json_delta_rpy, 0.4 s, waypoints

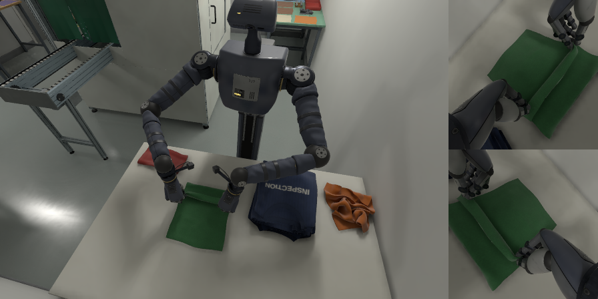R 551 -157 872, -41 -5 -91, 81 44 -39, 0, tips 15 39 125, 23 52 126, 4 52 126, -12 47 121, -28 49 109. L 520 47 872, -42 -5 -91, -89 25 39, 0, tips 14 -43 125, 21 -48 125, 4 -54 127, -13 -47 122, -27 -49 109. Base. Camera 960 198 1767, -62 -23 -75, -33 94 -1

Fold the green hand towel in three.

{"right": {"position": {"x": 9.0, "y": 0.9, "z": -14.0}, "rotation": {"roll": -0.5, "pitch": 1.5, "yaw": 0.0}, "thumb": {"thumb_x": 5.1, "thumb_y": 36.7, "thumb_z": -19.3}, "index": {"index_x": -4.2, "index_y": -21.9, "index_z": -10.2}, "middle": {"middle_x": 0.7, "middle_y": -10.3, "middle_z": -6.2}}, "left": {"position": {"x": 8.8, "y": 0.5, "z": -13.4}, "rotation": {"roll": 0.0, "pitch": 1.2, "yaw": 0.0}, "thumb": {"thumb_x": 5.4, "thumb_y": -35.1, "thumb_z": -18.2}, "index": {"index_x": -3.0, "index_y": 18.5, "index_z": -8.8}, "middle": {"middle_x": 1.0, "middle_y": 12.3, "middle_z": -6.3}, "ring": {"ring_x": 0.0, "ring_y": -0.7, "ring_z": 0.0}, "little": {"little_x": 0.1, "little_y": -0.3, "little_z": 0.0}}}
